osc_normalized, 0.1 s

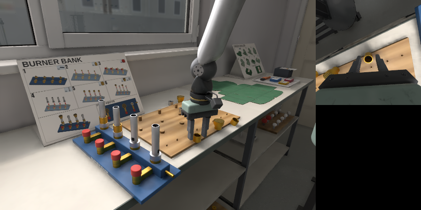R 316 -317 33, 0 0 -100, 100 0 0, 43. Base. Camera 655 156 358, -35 -86 -36, -93 37 1

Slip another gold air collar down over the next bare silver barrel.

[-0.002, -0.002, -0.012, 0.000, 0.000, 0.000, 0.22, 0.000, 0.000, 0.000]
